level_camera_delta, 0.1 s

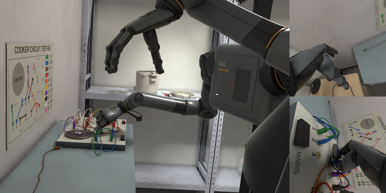R -186 409 1363, -58 80 17, -56 -24 -79, 0, tips 10 39 122, 24 55 125, 6 45 64, -14 43 56. L -16 51 663, 0 100 0, 93 0 36, 96, tips 17 13 122, 29 -106 123, 6 -107 125, -18 -107 121. Base. Camera 468, 1 17 99, 100 -8 0

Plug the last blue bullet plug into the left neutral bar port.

R499515503500500498500t510524490i498476488m500500500r500500500 L497501502500500500500 B500500500
